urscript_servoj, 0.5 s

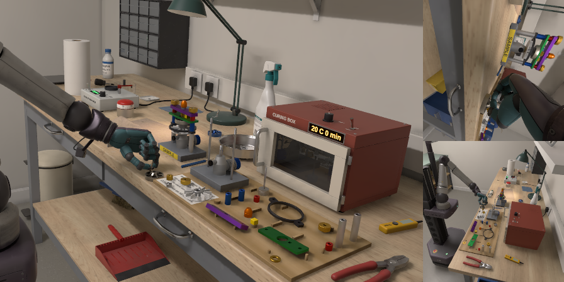R joints -93 30 -71 124 -68 32 50, 473 32 20, 20 -85 -49, 97 25 -5, 0, tips 17 38 106, 19 52 108, 7 44 67, -10 41 59, -22 40 54. Torso joints 521. Base. Camera -73 -907 456, 58 75 -31, 80 -59 7
servoj([-1.6169, 0.5198, -1.2331, 2.1716, -1.1854, 0.5665, 0.8783])
rq_move(255)
set_thumb([0.017, 0.038, 0.106])
set_index([0.019, 0.052, 0.108])
set_middle([0.007, 0.044, 0.067])
set_ring([-0.010, 0.041, 0.059])
set_little([-0.022, 0.040, 0.054])
set_torso([0.521])
set_base([0.000, 0.000, 0.0000])

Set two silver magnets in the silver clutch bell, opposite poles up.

servoj([-1.6259, 0.6802, -1.2065, 2.1718, -1.2230, 0.6096, 0.9449])
set_thumb([0.017, 0.039, 0.105])
set_index([0.019, 0.050, 0.107])
set_ring([-0.010, 0.042, 0.059])
set_little([-0.022, 0.040, 0.053])
